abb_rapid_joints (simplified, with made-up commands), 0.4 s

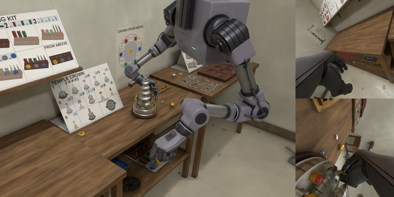R joints -35 49 93 89 -103 146, 52 -399 93, -4 84 -54, -99 -10 -9, 1, tips 15 39 124, 21 56 125, 5 55 126, -12 43 56, -28 40 51. L joints -34 4 138 0 -63 0, 296 288 197, 6 6 -100, -100 5 -5, 40, tips 15 -19 124, 23 -75 125, 5 -74 125, -11 -40 66, -27 -38 59. Torso joints 660. Base. Camera 678 1047 888, -33 -83 -45, -93 35 5
T_ROB_R: MoveAbsJ [-35.5,49.5,92.8,89.1,-103.2,145.7], v10, fine, tool0;
T_ROB_R: g_MoveTo 1.3;
T_ROB_R: Set_thumb [14.7,38.8,124.3];
T_ROB_R: Set_index [21.2,55.6,125.2];
T_ROB_R: Set_middle [5.0,54.6,125.6];
T_ROB_R: Set_ring [-11.8,42.8,56.0];
T_ROB_R: Set_little [-27.7,40.0,50.6];
T_ROB_L: MoveAbsJ [-34.2,4.5,137.5,-0.1,-63.2,0.1], v10, fine, tool0;
T_ROB_L: g_MoveTo 40.0;
T_ROB_L: Set_thumb [14.7,-19.3,124.3];
T_ROB_L: Set_index [23.0,-74.6,125.3];
T_ROB_L: Set_middle [5.0,-74.1,125.1];
T_ROB_L: Set_ring [-11.3,-40.1,65.8];
T_ROB_L: Set_little [-27.1,-37.7,59.4];
Set_torso [659.6];
Set_base [0.0,0.0,0.0];

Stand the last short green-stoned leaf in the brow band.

T_ROB_R: MoveAbsJ [-35.3,49.3,93.0,88.9,-103.4,146.0], v10, fine, tool0;
T_ROB_R: g_MoveTo 8.0;
T_ROB_R: Set_thumb [14.8,33.7,124.2];
T_ROB_R: Set_index [21.2,59.8,125.2];
T_ROB_R: Set_middle [5.0,59.7,125.1];
T_ROB_R: Set_ring [-11.7,42.9,56.0];
T_ROB_R: Set_little [-27.5,40.0,50.5];
T_ROB_L: MoveAbsJ [-34.1,4.6,137.5,-0.1,-63.3,0.2], v10, fine, tool0;
T_ROB_L: g_MoveTo 40.5;
T_ROB_L: Set_thumb [14.8,-19.3,124.4];
T_ROB_L: Set_ring [-11.5,-40.0,65.9];
T_ROB_L: Set_little [-27.5,-38.0,58.5];
Set_base [0.0,-0.1,0.0];
